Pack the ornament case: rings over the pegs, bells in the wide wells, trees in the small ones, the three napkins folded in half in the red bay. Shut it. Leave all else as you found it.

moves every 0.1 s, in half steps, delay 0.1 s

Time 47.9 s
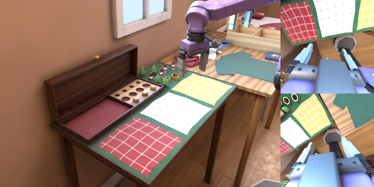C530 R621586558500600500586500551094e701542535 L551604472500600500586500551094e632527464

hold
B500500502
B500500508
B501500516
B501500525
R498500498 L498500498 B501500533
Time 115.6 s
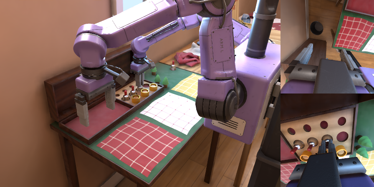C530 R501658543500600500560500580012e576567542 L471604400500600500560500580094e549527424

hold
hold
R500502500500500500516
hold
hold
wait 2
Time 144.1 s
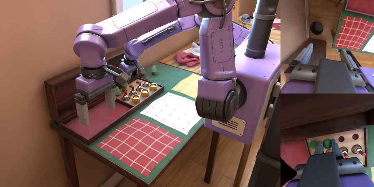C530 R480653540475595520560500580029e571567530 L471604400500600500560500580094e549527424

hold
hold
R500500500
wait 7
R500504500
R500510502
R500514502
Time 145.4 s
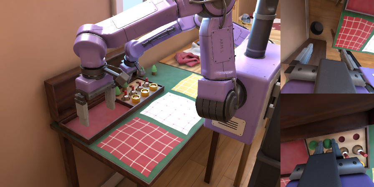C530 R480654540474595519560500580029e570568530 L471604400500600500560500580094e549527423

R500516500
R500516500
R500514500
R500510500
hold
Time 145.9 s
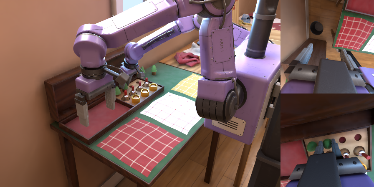C530 R480658540475595519560500580029e569569530 L471604400500600500560500580094e549527423

hold
R500500500500500500511
hold
hold
R500500500
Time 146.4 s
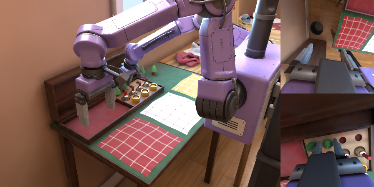C530 R480658540474595520560500580040e569569530 L471604400500600500560500580094e549527423

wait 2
R502484498
R504468498
R506446499e517472510
R512436503e523466512
R527442529
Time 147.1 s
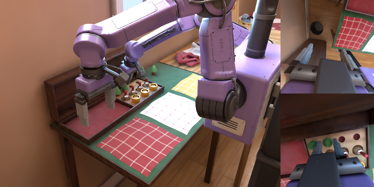C530 R480652540474595520560500580040e572565531 L471604400500600500560500580094e549527423

R545460557
R558480582
R566492593500500500500
R567498597
R569500599e559484560
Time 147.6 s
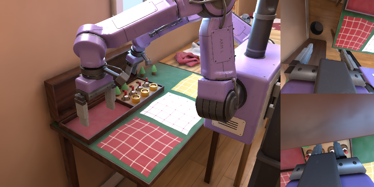C530 R491646554474595520560500580040e582557540 L471604400500600500560500580094e549527423

R569500599e561490560
R567500599502500500500e561494556
R567500599
R567500599
R565498595500500502500
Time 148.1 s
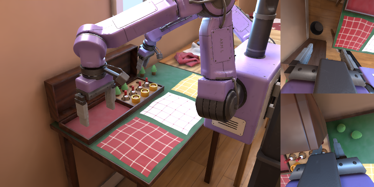C530 R504645573474594520560500580040e592556550 L471604400500600500560500580094e549527423

R564500590
R558502584
R553508577e543516534
R539522558502500500500e529520529
R526538541
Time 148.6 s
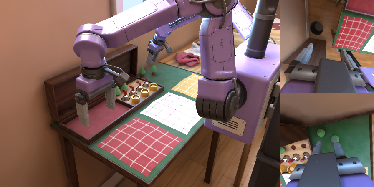C530 R518646594472594520560501580040e605558560 L471604400500600500560500580094e549527423

R514548521
R507548509
R502540500
R500532498
R500524500
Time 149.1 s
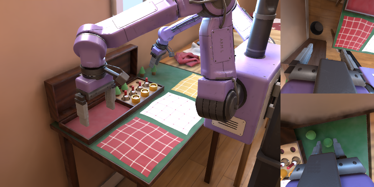C530 R520655598473594521560500580040e604562562 L471604400500600500560500580094e549527424

R500520500
R500518500
R500516500
R500512500
hold
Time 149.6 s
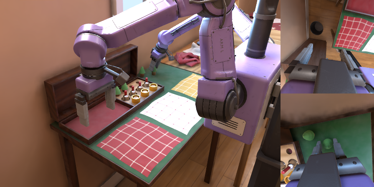C530 R520660598473594521560500580040e603564563 L471604400500600500560500580094e549527424

hold
hold
R500498500500500500497
hold
R500500500500500500497
R500500500500500500497
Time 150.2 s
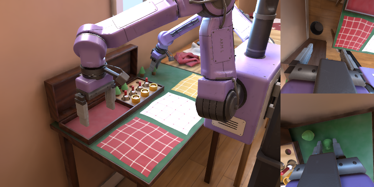C530 R520660598473594521560500580037e602564563 L471604400500600500560500580094e549527424

R500500500500500500497
R500500500500500500497
R500500500500500500497
R500500500500500500497
hold
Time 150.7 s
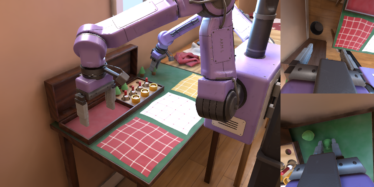C530 R520660598473594521560500580030e602564563 L471604400500600500560500580094e549527424

R500502500500500500497
hold
R500502500500500500497
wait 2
R502488498
R504472496
R507450495
R509436493
